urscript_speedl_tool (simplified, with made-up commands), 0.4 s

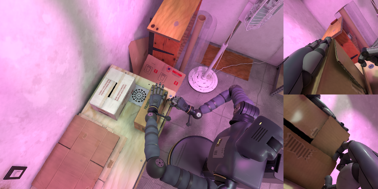R 194 1298 472, -83 39 41, -35 -92 17, 23, tips 17 23 107, 15 79 109, 6 44 75, -10 40 67, -21 39 60. L 115 1225 469, 12 89 43, -21 45 -87, 30, tips 56 -103 75, 26 -144 97, 4 -153 102, -18 -145 98, -39 -124 84. Base. Camera 2161, 0 93 38, 100 0 0

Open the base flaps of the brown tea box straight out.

right: speedl(in_tool([0.000, 0.000, 0.000, 0.00, 0.00, 0.00]), a=5)
right: rq_move(239)
right: set_thumb([0.000, 0.000, 0.000])
right: set_index([0.000, -0.002, -0.004])
right: set_middle([0.000, 0.000, 0.000])
right: set_ring([0.000, 0.000, 0.000])
right: set_little([0.000, 0.000, 0.000])
left: speedl(in_tool([0.000, 0.000, 0.000, 0.00, 0.00, 0.00]), a=5)
left: rq_move(164)
left: set_thumb([-0.001, -0.003, -0.003])
left: set_index([0.000, 0.000, 0.000])
left: set_middle([0.000, 0.000, 0.000])
left: set_ring([0.000, 0.000, 0.000])
left: set_little([0.000, 0.000, 0.000])
set_base([0.000, 0.000, 0.000])
